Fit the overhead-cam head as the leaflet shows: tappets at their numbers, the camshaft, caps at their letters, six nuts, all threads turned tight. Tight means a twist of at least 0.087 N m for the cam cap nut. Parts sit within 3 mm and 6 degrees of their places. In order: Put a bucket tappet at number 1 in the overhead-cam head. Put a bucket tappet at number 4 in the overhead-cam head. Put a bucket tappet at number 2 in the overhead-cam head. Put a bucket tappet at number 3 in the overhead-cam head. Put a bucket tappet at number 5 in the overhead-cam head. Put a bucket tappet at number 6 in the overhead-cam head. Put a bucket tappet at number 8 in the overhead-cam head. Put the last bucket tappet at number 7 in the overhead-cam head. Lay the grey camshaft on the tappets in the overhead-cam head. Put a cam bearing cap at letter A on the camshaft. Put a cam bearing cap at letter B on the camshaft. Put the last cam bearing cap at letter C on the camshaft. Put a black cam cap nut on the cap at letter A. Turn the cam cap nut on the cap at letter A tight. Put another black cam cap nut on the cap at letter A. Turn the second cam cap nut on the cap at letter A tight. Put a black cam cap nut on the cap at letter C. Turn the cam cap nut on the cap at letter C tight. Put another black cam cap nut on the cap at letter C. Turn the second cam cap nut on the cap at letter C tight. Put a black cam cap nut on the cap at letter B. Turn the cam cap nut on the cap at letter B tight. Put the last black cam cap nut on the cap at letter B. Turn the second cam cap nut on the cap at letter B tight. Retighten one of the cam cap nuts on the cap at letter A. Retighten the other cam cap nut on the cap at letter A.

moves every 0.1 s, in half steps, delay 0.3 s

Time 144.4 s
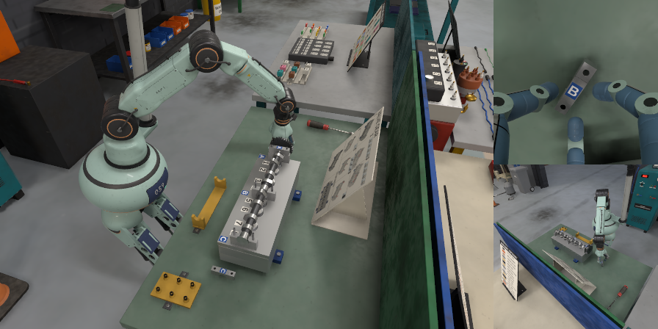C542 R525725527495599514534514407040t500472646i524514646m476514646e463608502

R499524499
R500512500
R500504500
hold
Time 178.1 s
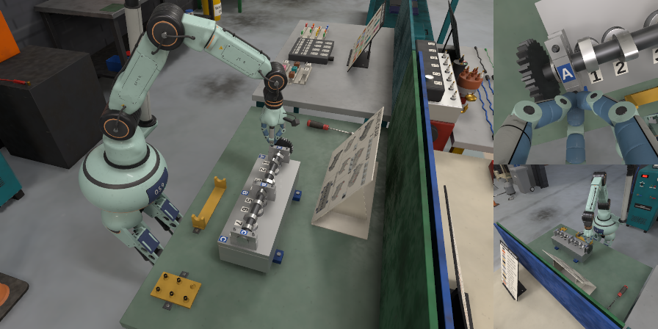C542 R516687492500600500407500464000t500495646i505504647m494503647e440584488

R501492501500452500500
R501492501500408500500
R500498500500388500500
R501500499500384500500
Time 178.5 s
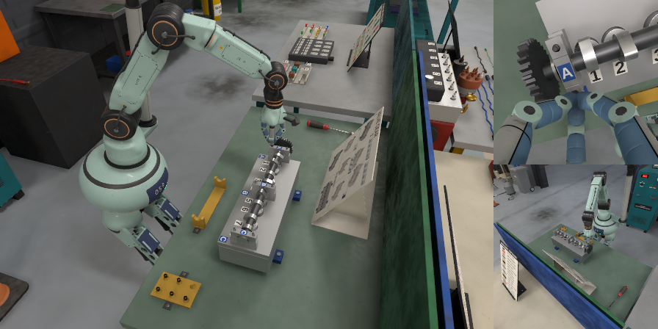C542 R516686492500600500413500451000t500496646i505504647m495504647e439583488

R501502499501382501500
R500500500501382501500
R500500500500382500500
R500500500500384500500t500525482i468481470m531482471
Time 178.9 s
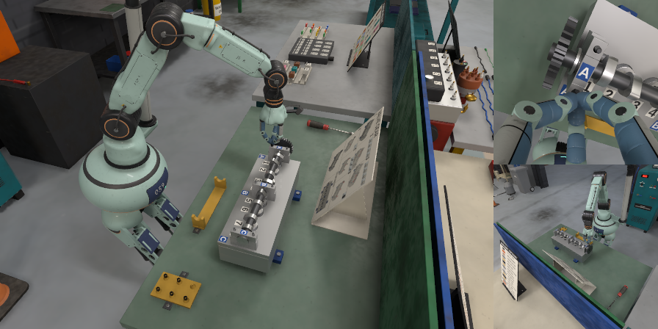C542 R516686492500600500480500402000t500496646i505504647m495504647e440583488

R500500500500384500500t500519487i475485479m525486480
R500500500501384501500t500512492i482490487m517490487
R499500499501382501500t500506496i490495494m509495494
R500500500500382500500t500502498i495498497m504498497
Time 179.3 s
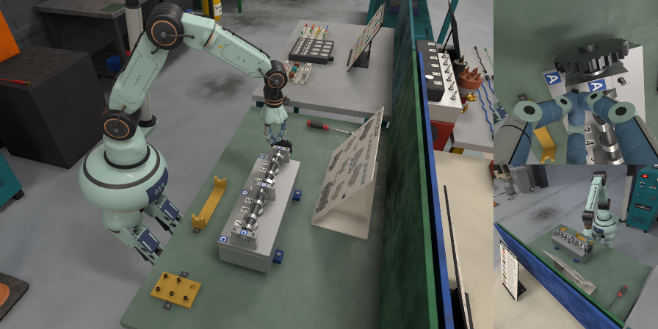C542 R516686492501600500561499421000t500495646i505504647m495504647e439583488

R500500500500384500500t500502498i495498497
R500500500499382501500i495498497
R500502500499382501500
R500500500500384500500
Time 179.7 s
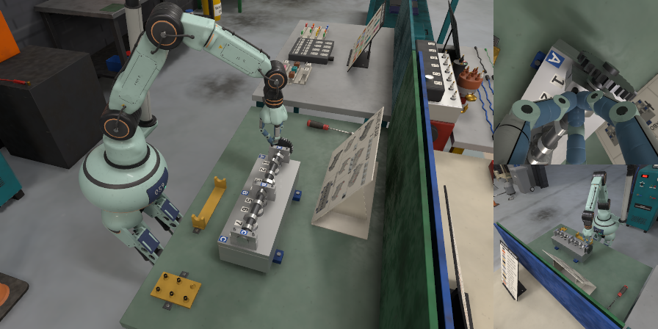C542 R516685492501600500599499486000t500493646i506504647m493504647e439583488

R500500500501384501500
R500500500500382500500
R500500500500382500500
R500500500500384500500i495498497
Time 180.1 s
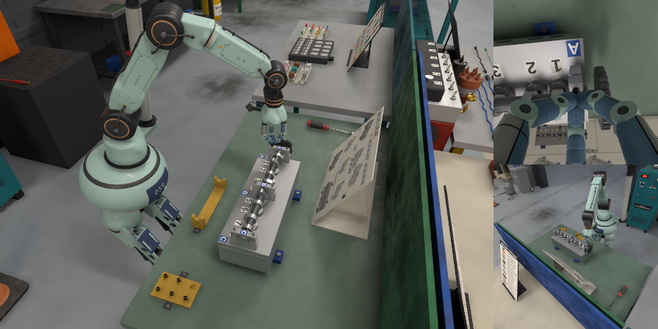C542 R516685492501600500574499567000t500493646i506505647m493504647e439583488

R500500500500384500500
R500500500499384501500m504498497
R500500500499382501500
R500500500500382500500
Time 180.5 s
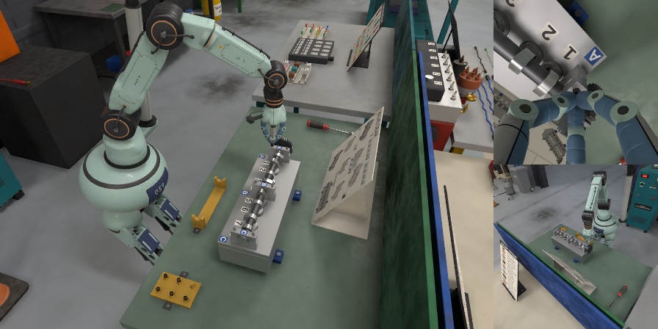C542 R516686492501600500484500599000t500493646i506505647m493504647e439583488

R500500500500384500500m505498498
R500502500500392500500
R500508500500432500500
R500514500500482500500
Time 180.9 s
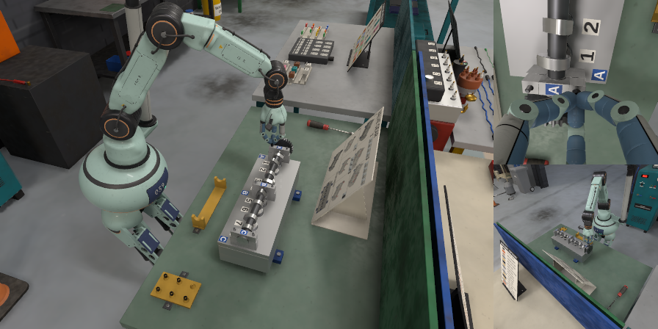C542 R516686492501600500414501551000t500493646i506505647m493505646e439583488

R500512500500544500500
R500506500500592500500
R500506500500614500500
R500506500500620500500
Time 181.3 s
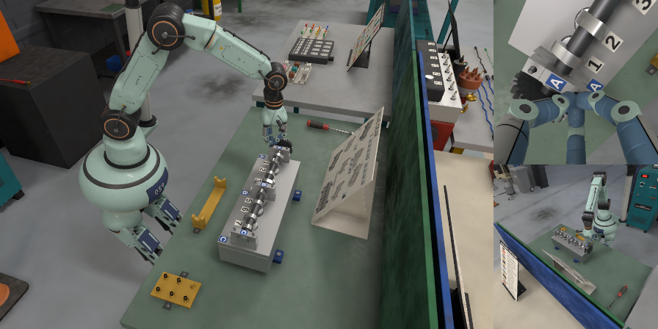C542 R516687492501600500407501536000t500493646i506504647m493505647e440584488

R500506500500620500500
R501506501500620500500
R501506501500620500500
R500506500500618500500t500508496i489495494m510494494
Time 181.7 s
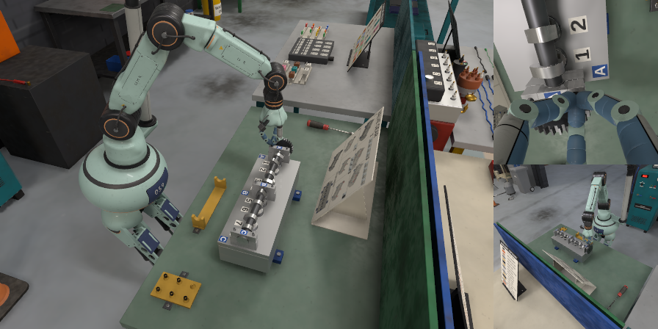C542 R516687492501600500466500594000t500493646i506504647m493505647e440584488

R500506500500620500500t500518489i476487483m523487483
R501506499500620500500t500527481i467481469m533481470
R501506499500618500500t500527481i466481468m533481469
R500506500500618500500m533481469
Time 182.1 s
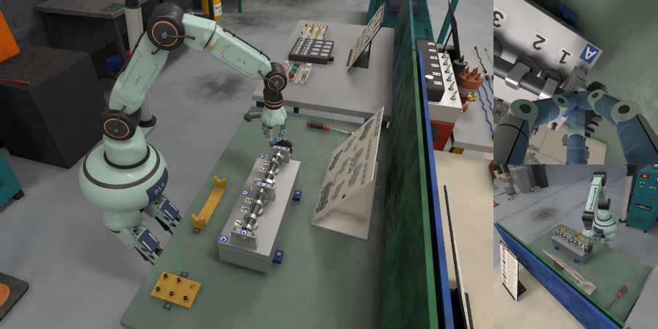C542 R516687492500600500551500586000t500494646i506504646m494504646e440584488

R500506500500618500500
R500506500500622500500t500527481
R500506500500620500500
R500506500500620500500i466479468m533480469
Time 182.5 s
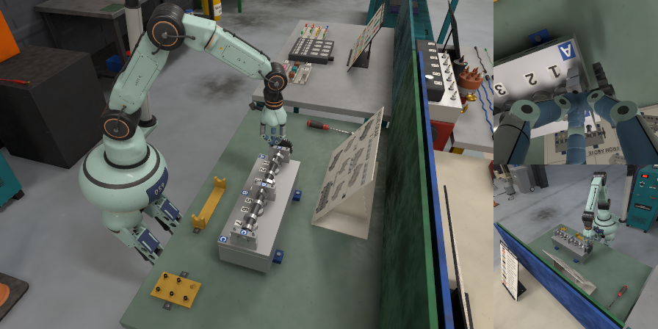C542 R516687492501600500599499517000t500495645i505504646m495504646e440584488

R500506500500618500500
R500506500500618500500
R500506500500620500500
R500506500500620500500
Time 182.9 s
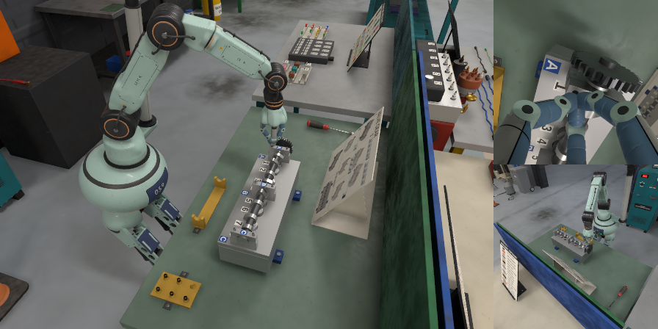C542 R516687492501600500582500443000t500495645i505504646m495504646e440584488

R500506500500620500500
R500506500500618500500
R501506501500620500500
R501506501500620500500
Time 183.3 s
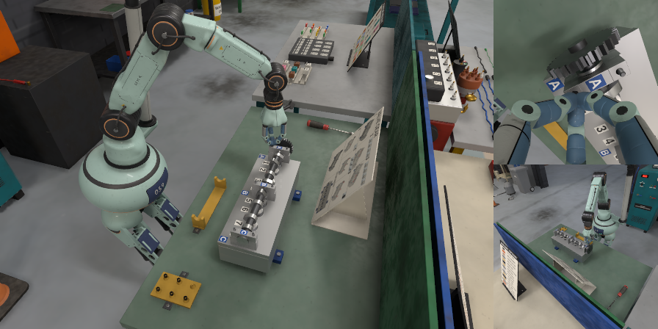C542 R516687492500600500509500400000t500495646i505504646m494504646e440584488

R501506501500620500500
R501506501500612500500
R501506501500570500500
R501506501500528500500
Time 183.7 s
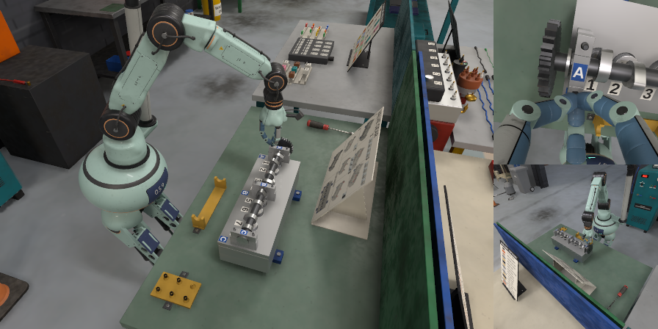C542 R516687492500600500430500429000t500495646i505504646m494504646e440584488

hold
hold
R501498501
R501490501500494500500
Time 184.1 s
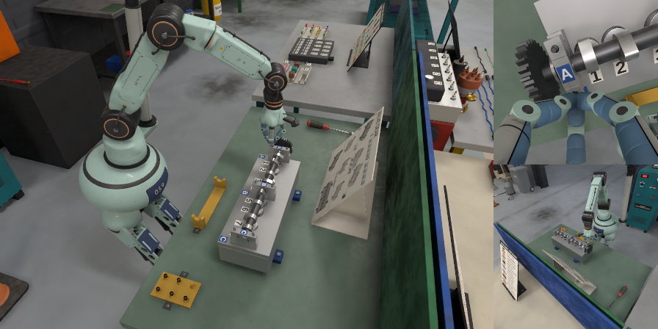C542 R516687492500600500407500464000t500495646i505504646m494504646e440584488

R501490501500452500500
R500494500500408500500t500527481m533480469
R501500499500390500500
R501500499500384500500
R500500500500384500500
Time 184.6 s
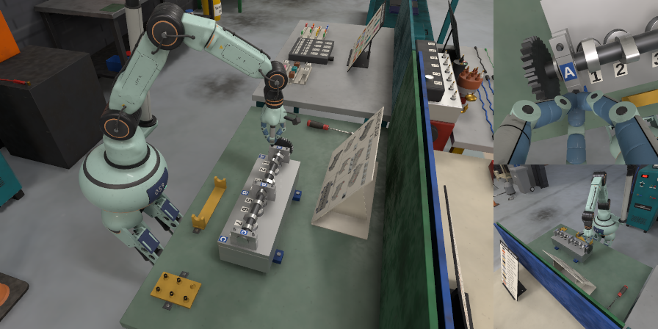C542 R516686493500600500418500443000t500495645i505504647m495504646e440583488

R500500500500384500500
R500500500501384501500
R500500500501382501500t500522485i471483475m528483476
R500500500500382500500t500516490i478487483m521488484
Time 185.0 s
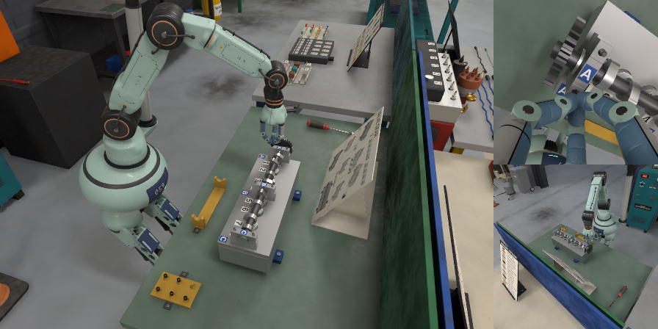C542 R516686492501600500490500400000t500495646i505504647m495504646e439583488

R500500500500382500500t500509495i486492491m513492492
R500500500500384500500t500502498i495497497m505497497
R500500500501384501500i495498498m504498498
R500500500500382503500t500502498i495498497
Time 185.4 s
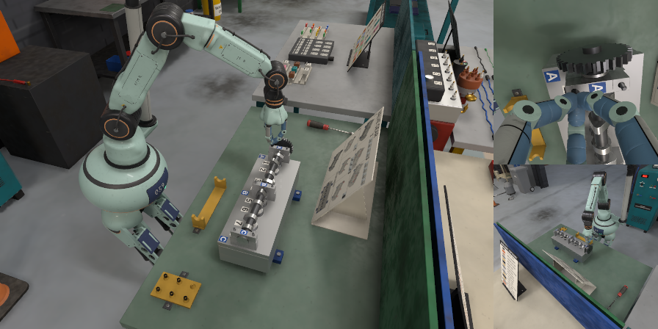C542 R516686492501600500571499429000t500495646i505504647m495504647e439583488

R500500500500384500500
R500500500500384500500
R499500499500382500500
R500502500500382500500
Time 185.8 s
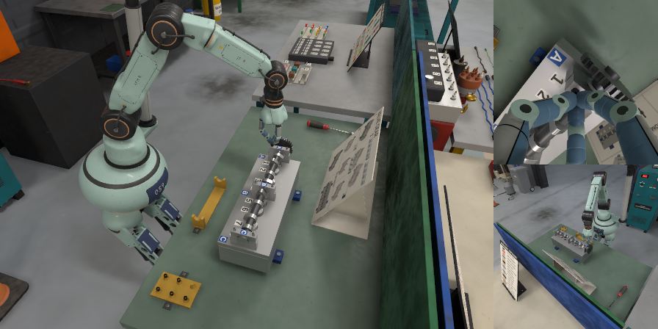C542 R516686492500600500600500498000t500493646i506504647m493504647e440583488

R500500500500384500500
R500500500499382501500
R500500500499382501500
R500500500500384500500
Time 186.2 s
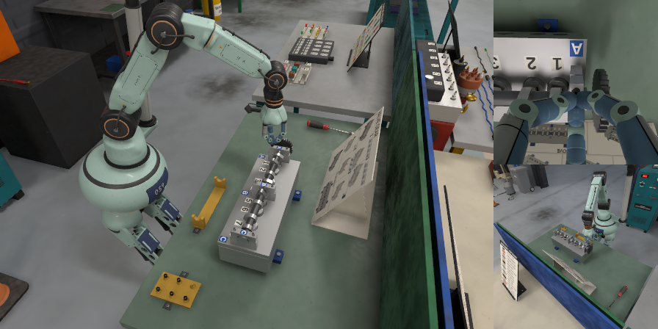C542 R516686492501600500557499582000t500493646i506504647m493504647e439583488

R500500500500382500500
R500500500500382500500
R500500500500384500500i495498497m504498497
R500500500500384500500
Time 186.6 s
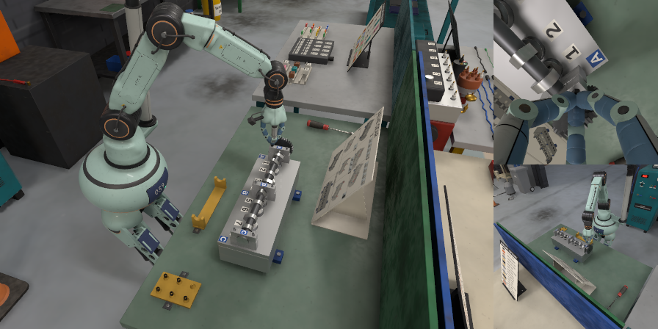C542 R516686492501600500485500599000t500493646i506504647m493504647e439583488

R500502500500390500500
R499510501500432500500t500504499
R500516500500482500500
R500512500500542500500
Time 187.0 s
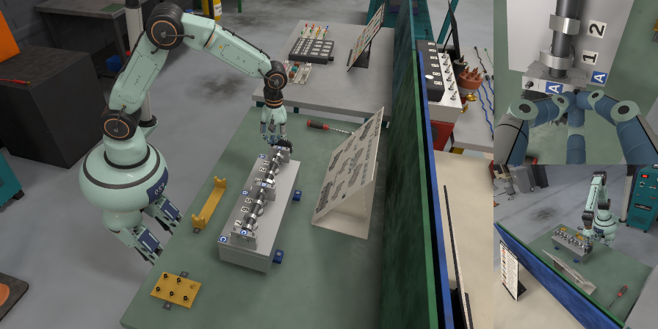C542 R516686492501600500414501551000t500493646i506504647m493504647e439583488

R500506500500592500500t500508496i489494494m511494494
R500506500500614500500t500518489i477486483m523486483
R500506500500620500500t500527481i467480469m533480470
R500506500500620500500t500527481i466480468m533480469
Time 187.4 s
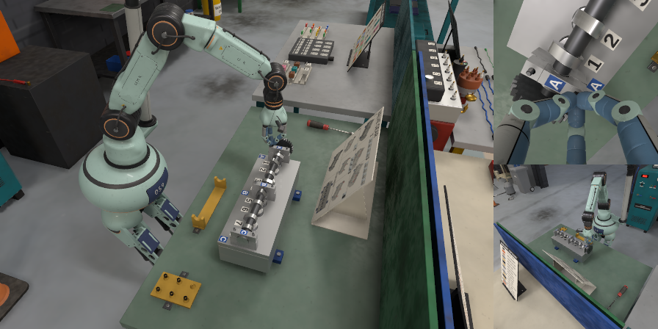C542 R516687492501600500410501544000t500494646i506505647m493505646e440583488

R501506499500620500500
R501506499500620500500
R501506499500618500500m533480469
R501506499500618500500t500527481i466479469
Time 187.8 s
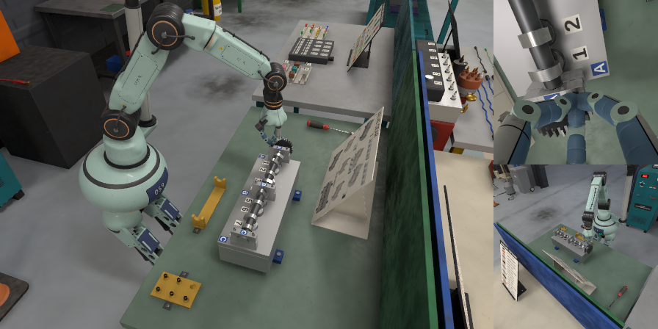C542 R516687492501600500477500597000t500496645i505504646m494504646e440583488

R501506499500620500500
R501506499500620500500
R501508499500620500500i466479468
R501508499500620500500
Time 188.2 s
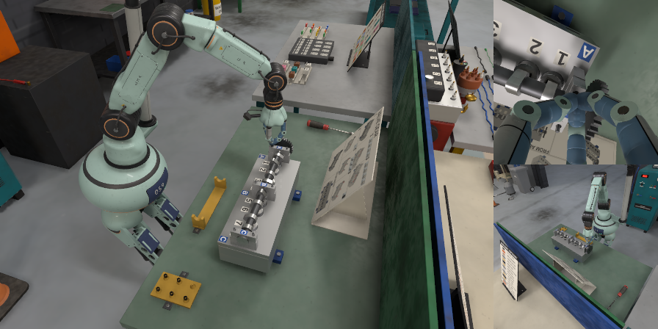C542 R516687492501600500560499580000t500496646i505504646m495504646e440584488

R500508500500620500500
R500508500500618500500
R500508500500620500500m534480469
R500508500500618500500
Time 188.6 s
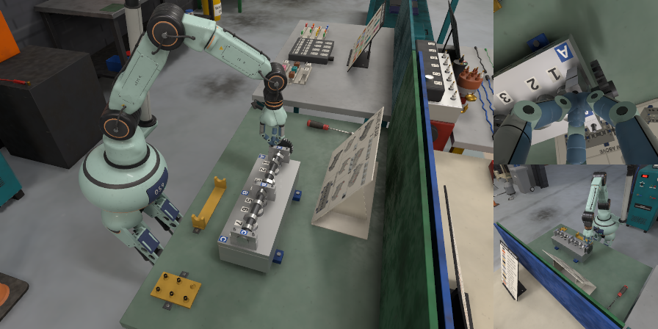C542 R516687492501600500600499506000t500495646i505504646m495504646e440584488

R500508500500618500500
R500508500500620500500
R500508500500620500500
R500508500500618500500
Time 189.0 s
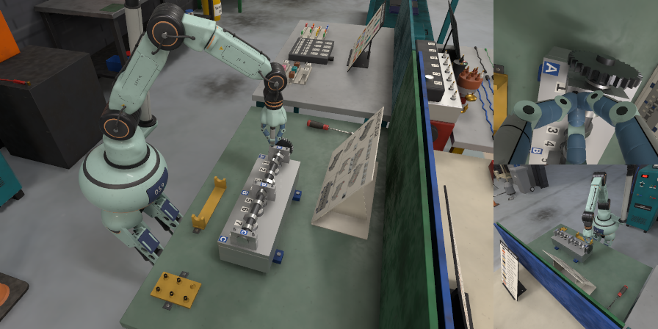C542 R516687492501600500568500427000t500495646i505504647m495504646e440584488

R500508500500620500500
R500508500500620500500
R501508501500620500500
R501508501500618500500
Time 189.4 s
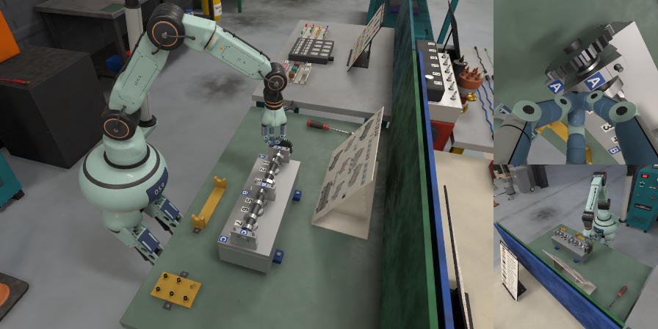C542 R516687492501600500499500400000t500495646i505504647m495504647e440584488

R501508501500612500500
R501508501500572500500
R501508501500526500500
R501508501500506500500
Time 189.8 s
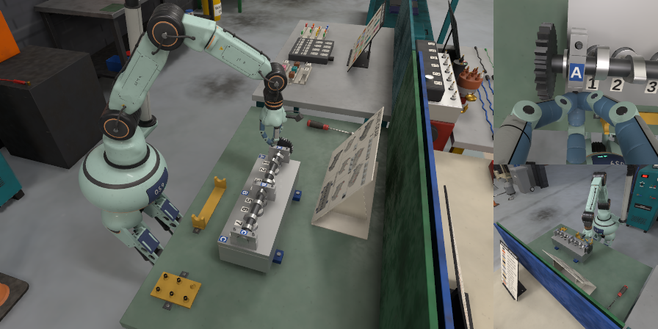C542 R516687492500600500416500445000t500495646i505504647m495504647e440584488

hold
R501506501
R501498501
R503492500500494500500
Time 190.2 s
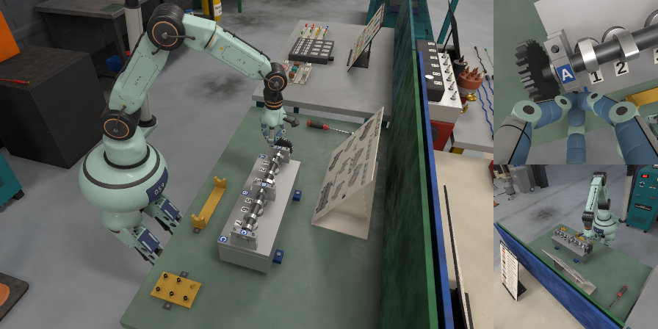C542 R516687492500600500407500464000t500495646i505504647m495504647e440584488

R501490499500454500500
R500494500500410500500
R500500500500388500500i466479467m533479468
R500500500500384500500
R500500500500382500500
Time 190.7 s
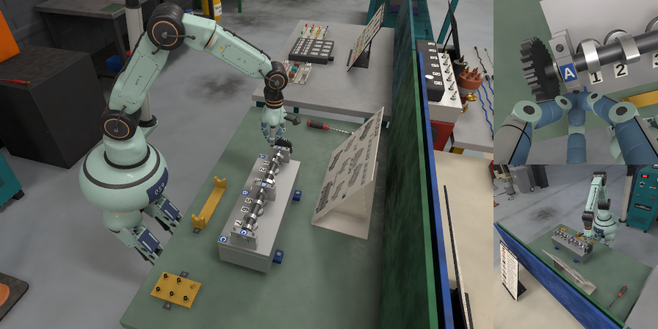C542 R516686492500600500418500443000t500496646i505504647m495504647e440583488

R500500500501382501500
R500500500501382501500
R500500500500384500500t500522485i471483475m528483476
R500500500500384500500t500516490i478487483m521487484
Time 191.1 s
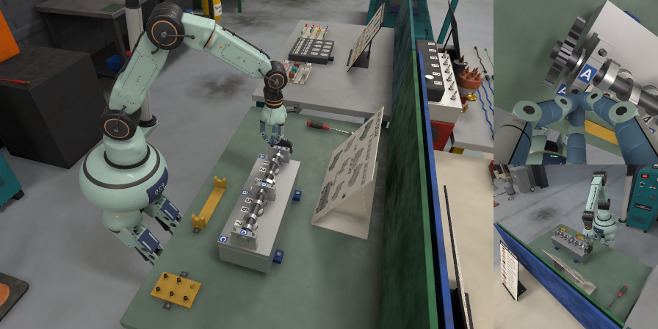C542 R516686492501600500479500402000t500496646i505504647m495504647e439583488

R500500500500384500500t500509494i486492490m513492491
R500500500501384501500t500502498i494497497m505497497
R500500500500382503500t500502498i495498497m504498497
R500502500500384500500i495498497m504498497
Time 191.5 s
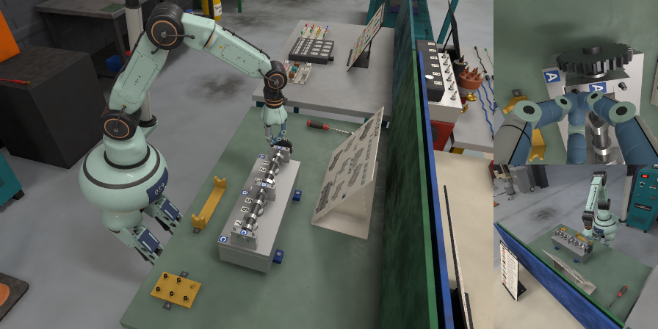C542 R516686492501600500570499429000t500495646i505504647m495504647e439583488

R500500500500384500500t500503498
R500500500500384500500
R500500500500382500500
R500500500500384500500
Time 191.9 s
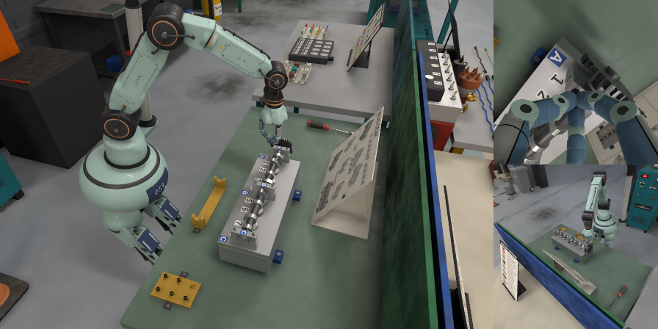C542 R516686492500600500600500498000t500493646i506504647m493505647e440583488

R500500500499382501500
R500500500499382501500
R500500500500384500500
R500500500500384500500
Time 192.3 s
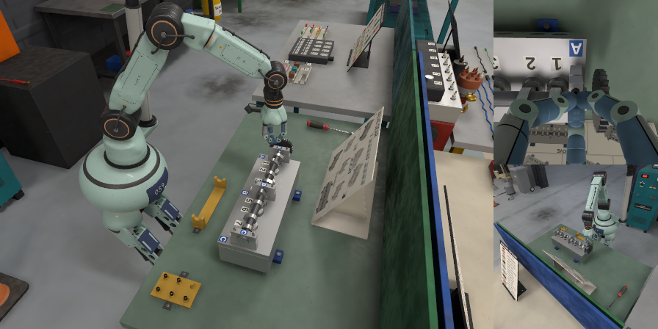C542 R516686492501600500557499582000t500493646i506504647m493505647e440583488

R500500500500384500500
R500500500500382500500
R500500500499382501500
R500500500499384501500
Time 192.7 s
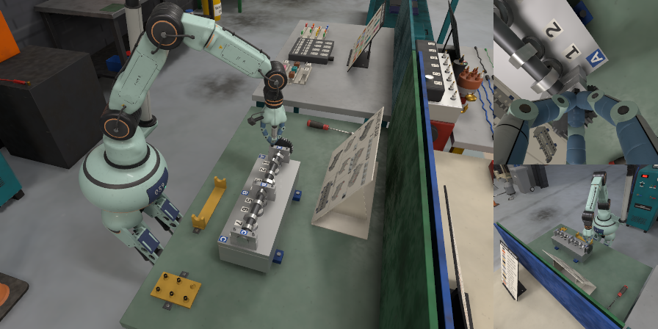C542 R516686492501600500474500597000t500493646i506504647m493505647e439583488

R500502500500390500500
R500508500500432500500
R500514500500484500500
R500512500500544500500
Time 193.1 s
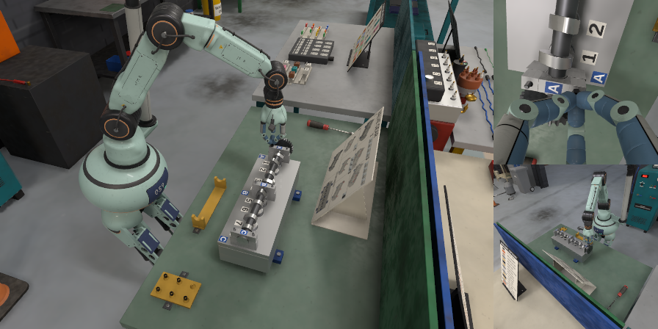C542 R516686492500600500414500551000t500493646i506504647m493505647e440583488

R500508500500592500500i495497498
R500508500500614500500m504497498
R500506500500620500500i495498498
R500506500500618500500
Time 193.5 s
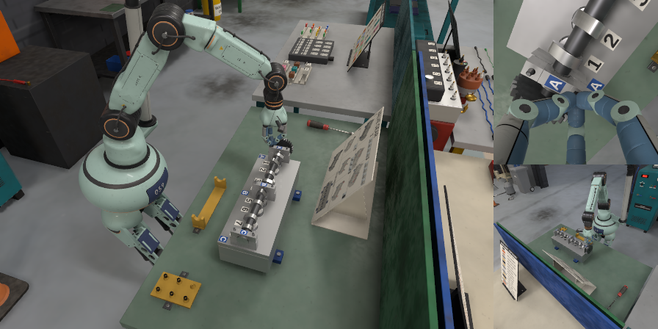C542 R516687492501600500411501545000t500493646i506504647m493505646e440584488

R501506501500618500500
R503506500500620500500t500508496i489495494m510494494
R501506499500618500500t500512494i484492490m515491491
R501506499500620500500t500513493i483491489m516490490
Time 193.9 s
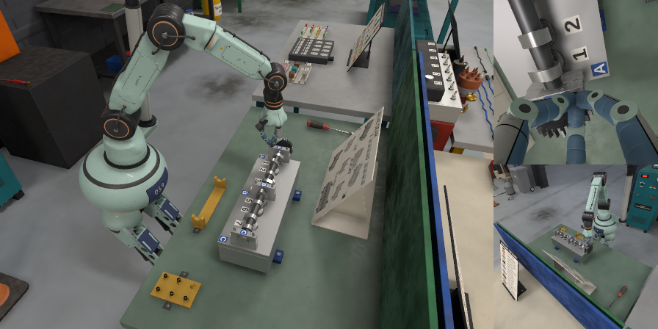C542 R516687492500600500477500597000t500493646i506504647m494504646e440584488

R501506499500620500500t500514493i482490488m517490489
R500506500500620500500t500514493i481489488m518489488
R500506500499620499500t500515492i480489486m519488487
R500506500500620500500t500516491i479488485m520488486
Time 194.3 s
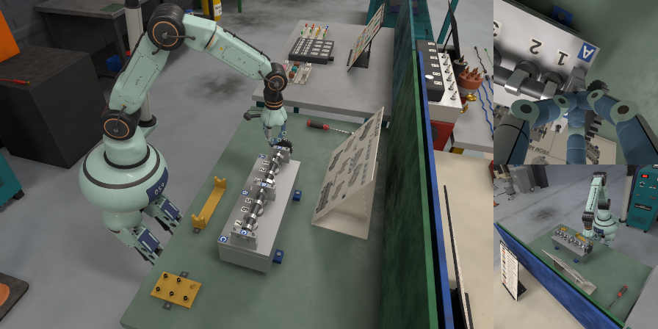C542 R516687493500600500559500580000t500494646i506504647m494504646e440584488

R500508500500620500500t500517490i477487484m522487484
R500508500500618500500t500518490i476486483m523486483
R500508500500620500500t500519489i476486482
R500508500500620500500t500520488i475485481m524485481
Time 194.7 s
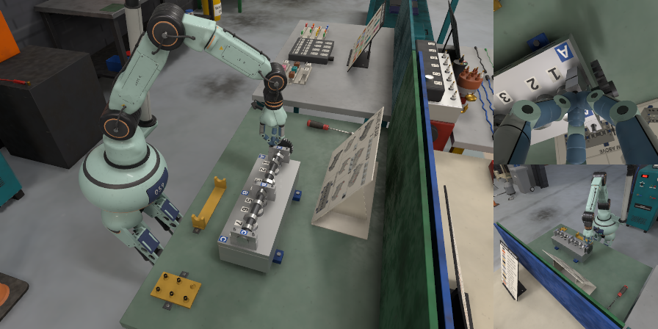C542 R516687492501600500600499506000t500495646i506504647m494504647e440584488

R500508500500620500500i474485479m525485480
R500508500500618500500t500521487i473484479m526484479
R500508500500620500500t500522486i472484477m527484478
R500508500500618500500i472483477m528483477
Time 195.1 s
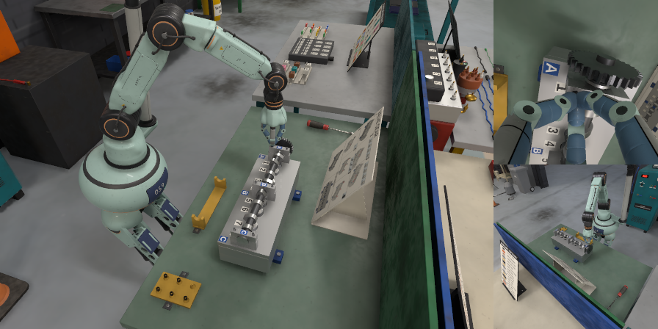C542 R516687492501600500568500427000t500495646i505504647m494504647e440584488

R500508500500620500500t500523485i471483475m529483476
R500508500500620500500t500524484i470482474m530482475
R501508501500620500500i469482473m530482473
R501508501500618500500t500525483i468481472m531481472
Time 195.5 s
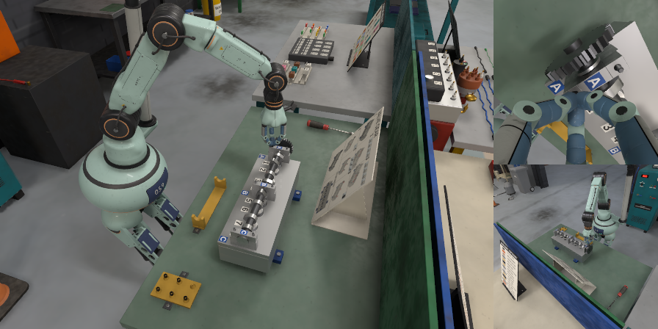C542 R516687492500600500488500401000t500495646i505504647m494504647e440584488

R501508501500612500500t500526482i468481471m532481471
R500508500500572500500i467480469m533481470
Rt500527481i466480468m533480469
R501508501500506500500t500527480i466479467m534480468
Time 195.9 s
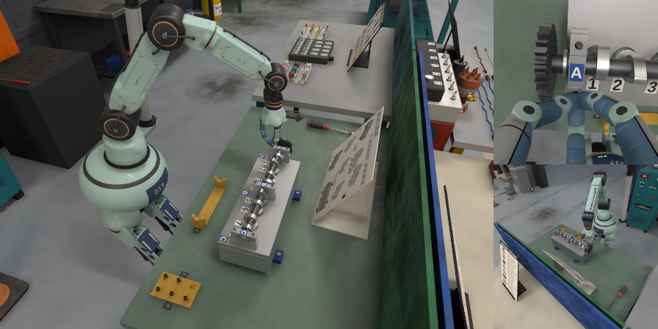C542 R516688492500600500416500446000t500495646i505504647m494504647e440584488

hold
hold
R503500500
R501492499500494500500
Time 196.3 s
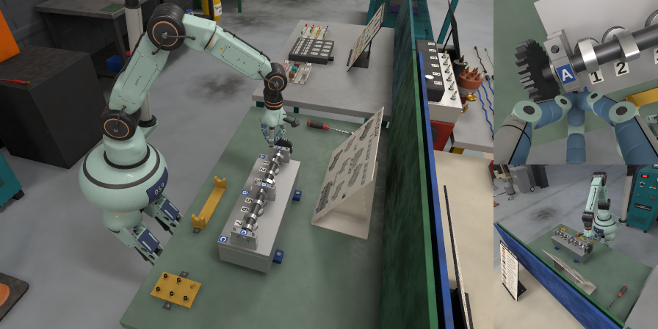C542 R516688492500600500407500464000t500495646i505504647m495504647e440584488

R500490500500454500500
R500494500500410500500t500527481i466479468
R500500500500386500500t500527480i466479467
R501500501500384500500
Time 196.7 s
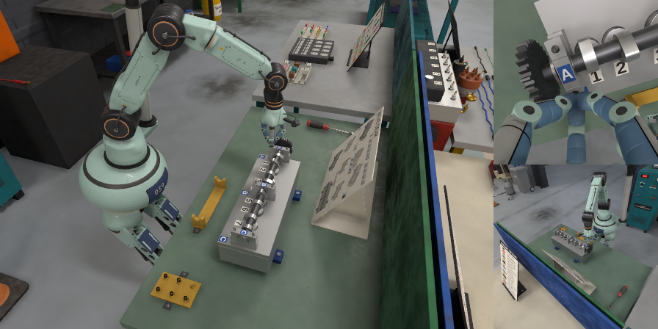C542 R516687492500600500409500459000t500495646i505504647m495504647e440583488

R500500500500382500500
R500500500500384500500
R500500500501382501500
R500500500501384501500t500522485i471483475m528483476
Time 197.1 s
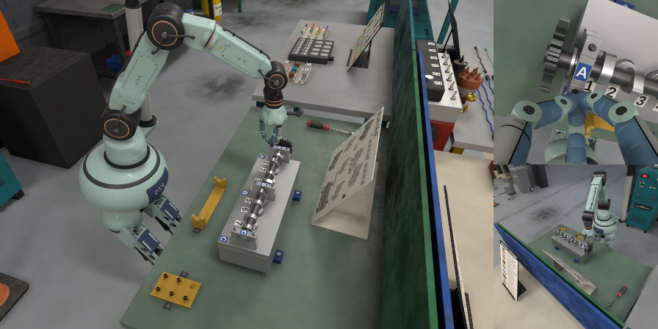C542 R516686493501600500469500405000t500495646i505504647m495504647e440583488

R500500500500384500500t500516490i478487483m521487484
R500500500500384500500t500509494i486492490m513492491
R500500500500382500500t500502498i494497497m505497497
R500500500500384500500t500502498i495498497m504498497
